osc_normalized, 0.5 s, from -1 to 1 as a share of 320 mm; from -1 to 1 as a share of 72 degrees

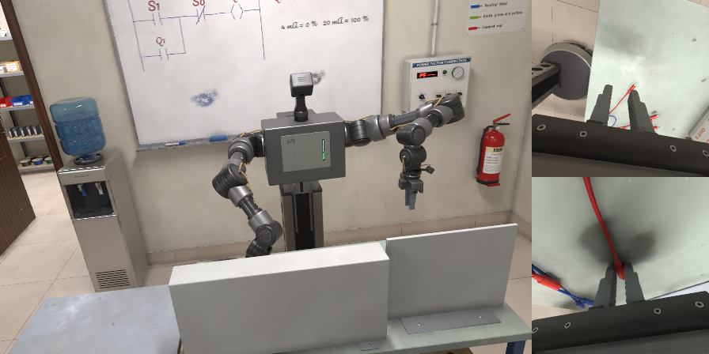R 529 -344 16, -21 -42 -88, 90 -44 0, 13. L 400 360 211, 0 0 -100, 100 0 0, 24. Base. Camera 1724 -261 960, -92 4 -39, 8 99 -9

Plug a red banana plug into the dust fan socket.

[-0.006, 0.012, 0.107, 0.000, 0.001, -0.111, 0.99, 0.000, 0.000, 0.000, 0.000, 0.000, 0.000, 0.56, 0.000, 0.000, 0.000]
